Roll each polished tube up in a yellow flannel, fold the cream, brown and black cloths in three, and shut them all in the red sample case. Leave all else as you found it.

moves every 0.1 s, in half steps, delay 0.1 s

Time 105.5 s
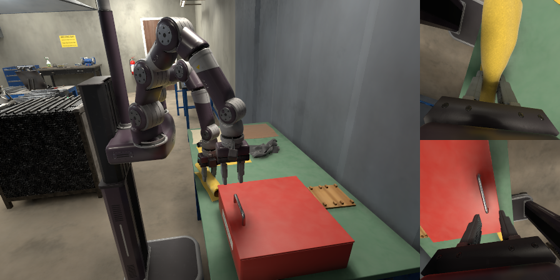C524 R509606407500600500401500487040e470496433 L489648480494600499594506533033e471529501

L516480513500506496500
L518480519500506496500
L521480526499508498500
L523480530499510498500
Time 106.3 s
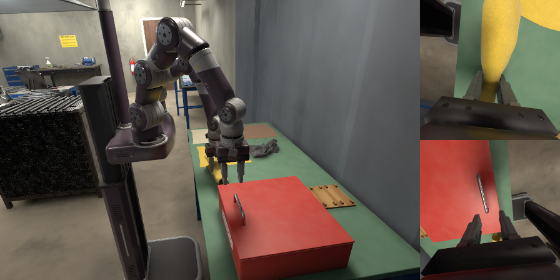C524 R509606407500600500401500487040e470496433 L498641489498600499598502522033e474523508

L522480528501510497500
L523480530501510497500
L520482529501508497500
L512486519499506498500
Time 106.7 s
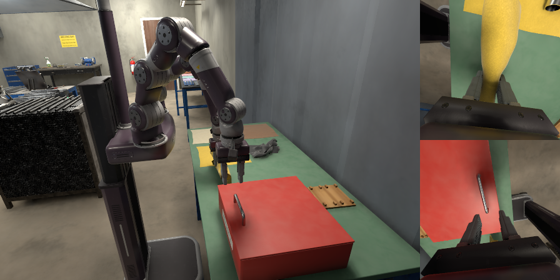C524 R509606407500600500401500487040e470496433 L503638495499600500599501515033e475520513

hold
hold
hold
L498498501
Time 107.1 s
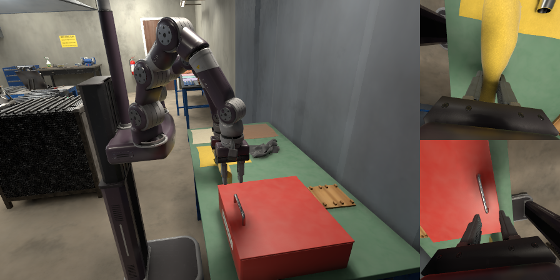C524 R509606407500600500401500487040e470496433 L505637496500600500599500513033e476519515

hold
hold
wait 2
R499500498 L491492521
R502502495 L485488538
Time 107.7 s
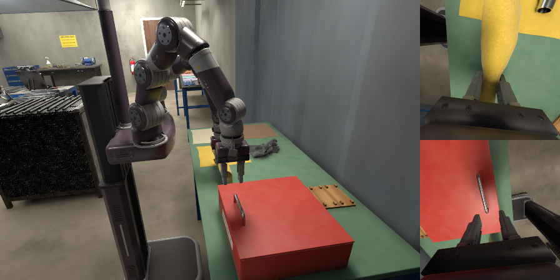C524 R509606407500600500401500487040e470496433 L505637496500600500599500513033e476519515

R501504493 L483486548
R501504493 L483484548
R503506492 L482484546
R503506492 L482486546
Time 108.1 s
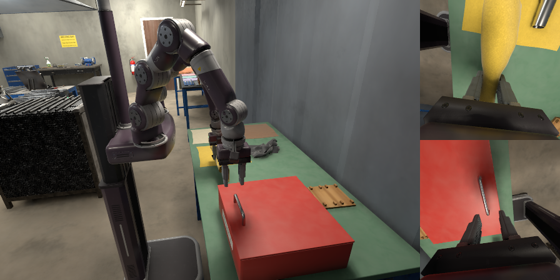C524 R510607406500600500401500487040e472497432 L502634505500600499599500513033e475515520

R503504492 L482486546
R501504493 L483484548
R502504495 L483484548
R502506495e503504497 L483486548e501480525
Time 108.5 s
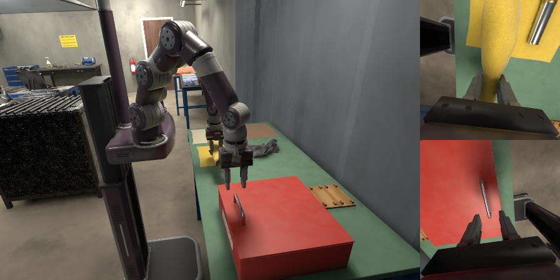C524 R511608404500600500401500487040e473499431 L498632514500600499599500513033e474511526

R503504492 L483490550
R503504492 L484494552
R501504493 L485496553
R501502493 L485494553
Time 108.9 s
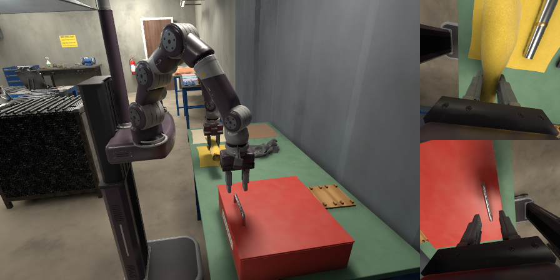C524 R512610402500600500401500487040e474501429 L495630525500600500599500513033e474507532

R501502493 L483494554
R500504494 L485494553
R501504493 L485494553
R502504495 L485494549
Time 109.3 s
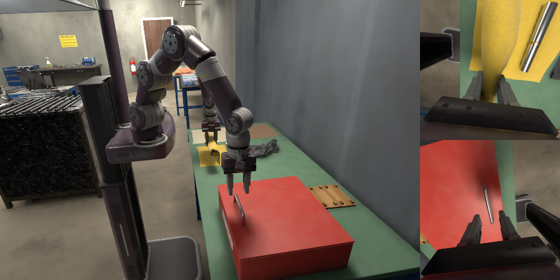C524 R513611400500600500401500487040e475502428 L493630536500600500599500513033e474505540

L491496532
hold
R497498499
hold
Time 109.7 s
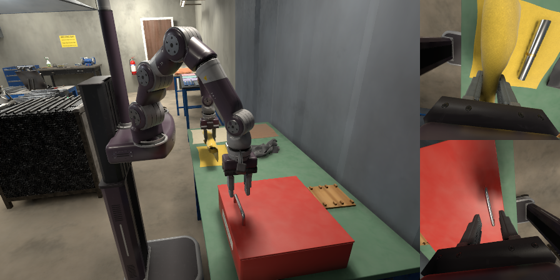C524 R513612399500600500401500487040e476503427 L491629542500600500599500513033e474505544

hold
R497498503 L498496501
L496492501
Re507496495 L496488501e501490502
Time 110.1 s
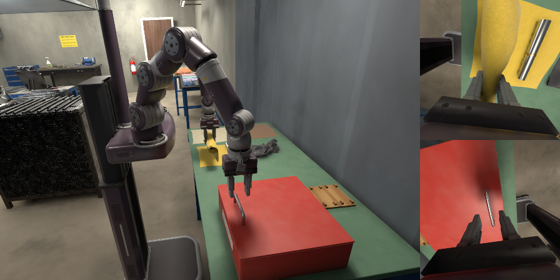C524 R513612399500600500401500487040e476503427 L491629542500600500599500513033e474505544

L498482501e503488501
Re512490491 L499478503e503480501
Re513490490 L498474501e501476502
Re513488490 L498470501e503470501
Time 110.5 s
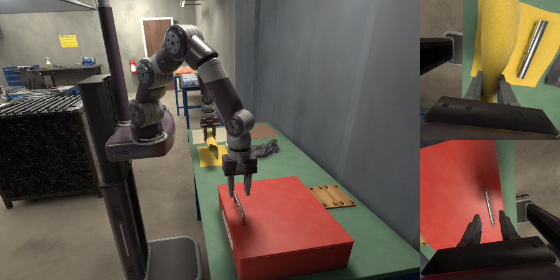C524 R513612399500600500401500487040e477501426 L491626542500600500599500513033e473502544

Re515488490 L496466501e503468501
Re517488489 L497462503e501464502
Re519486488 L499458503e498460501
Re518486486 L498456501e500458500
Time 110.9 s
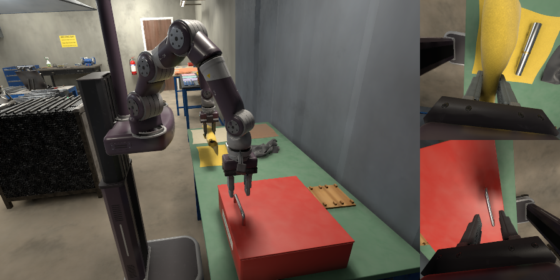C524 R513612399500600500401500487040e480498424 L491619542500600500599500513033e474495544

R496500501e518486486 L498454501e500456500
Re518488486 L496454501e501454502
Re519488488 L496452501e501454502
Re517486489 L496452501e500454500
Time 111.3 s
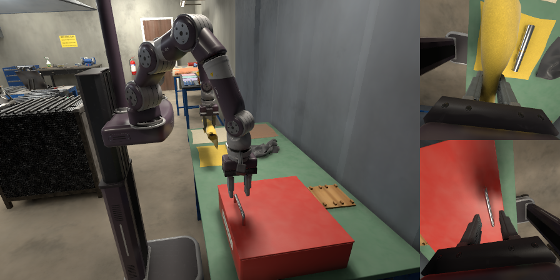C524 R513612399500600500401500487040e484496421 L491610542500600500599500513033e473486544

Re517488489 L499452503e500454500
R498496501e515488490 L499454503e501456502
Re515490490 L498456501e500458500
Re514490492 L496458501e500460500
